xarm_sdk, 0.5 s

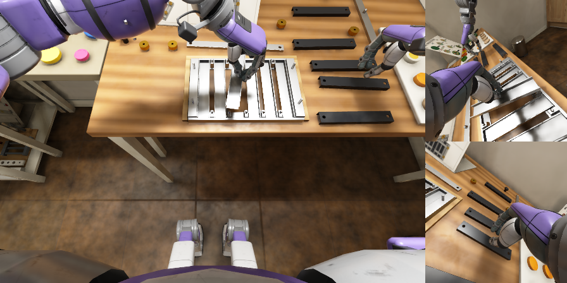R 466 -378 63, 0 1 -100, 100 -4 0, 13, tips 16 33 125, 23 60 126, 6 60 125, -10 40 66. L 448 -73 66, -3 -3 -100, 5 100 -3, 0, tips 14 -43 124, 25 -52 125, 5 -54 125, -10 -43 56. Base. Head 0 69. Camera 131 -1 436, 36 0 -93, 0 -100 0
right.set_servo_cartesian([466.4, -378.4, 63.4, -180.0, -0.4, 88.0])
right.set_gripper_position(111)
right.move_thumb(15.5, 32.7, 124.5)
right.move_index(23.5, 60.0, 125.7)
right.move_middle(6.1, 60.4, 125.3)
right.move_ring(-10.1, 40.2, 66.1)
left.set_servo_cartesian([448.0, -72.5, 66.2, -178.1, -1.5, 177.0])
left.set_gripper_position(0)
left.move_thumb(14.0, -42.5, 123.9)
left.move_index(24.5, -51.9, 125.0)
left.move_middle(5.4, -54.1, 124.8)
left.move_ring(-9.8, -43.1, 55.6)
base.move(0.0, 0.0, 0.0)
head.move(-0.1, 68.8)

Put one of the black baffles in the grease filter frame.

right.set_servo_cartesian([466.5, -380.5, 52.1, -180.0, 0.1, 87.1])
right.set_gripper_position(112)
right.move_thumb(15.4, 32.0, 124.5)
right.move_index(23.4, 60.0, 125.7)
right.move_middle(6.0, 60.5, 125.3)
right.move_ring(-10.1, 40.2, 65.3)
left.set_servo_cartesian([447.3, -75.3, 53.2, -178.2, -1.3, 175.9])
left.move_thumb(20.7, -80.8, 100.7)
left.move_index(18.1, -32.2, 114.3)
left.move_middle(4.7, -35.7, 113.9)
left.move_ring(-9.8, -43.1, 55.5)
